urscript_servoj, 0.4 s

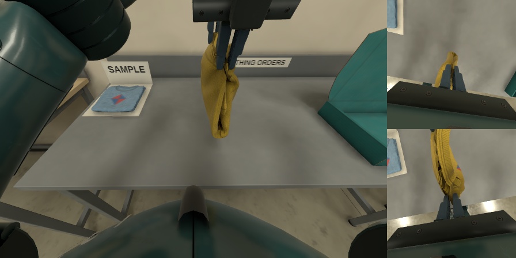R joints 136 26 -85 108 -67 98 84, 356 -56 301, 40 -2 -92, 1 -100 2, 9. L joints 120 -16 -83 24 -81 110 -136, 531 -54 299, 12 0 -99, 1 -100 0, 6. Torso joints 290. Base. Head 0 45. Camera 111 0 380, 71 0 -71, 0 -100 0
servoj([2.3684, 0.4498, -1.4845, 1.8908, -1.1623, 1.7142, 1.4638]) # right
rq_move(235) # right
servoj([2.0940, -0.2825, -1.4434, 0.4191, -1.4201, 1.9234, -2.3812]) # left
rq_move(241) # left
set_torso([0.290])
set_base([0.000, 0.000, 0.0000])
set_head([-0.0006, 0.7870])

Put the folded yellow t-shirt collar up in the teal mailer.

rq_move(245) # left
set_base([0.000, -0.048, 0.0000])
